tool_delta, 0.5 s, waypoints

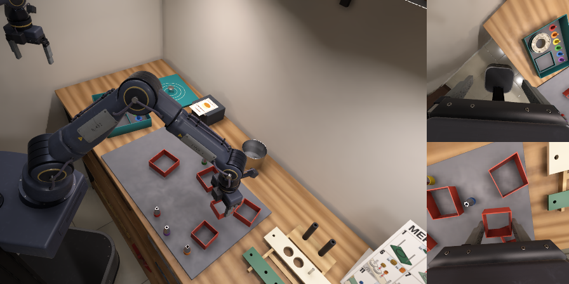R 128 837 485, 0 100 0, 50 0 -87, 58. L -596 637 942, 0 100 0, 99 0 -11, 110. Base. Camera 1791, 9 73 68, 99 -12 0

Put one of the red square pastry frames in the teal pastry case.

R472401474500500500496 L500500500500500500500 B500500500
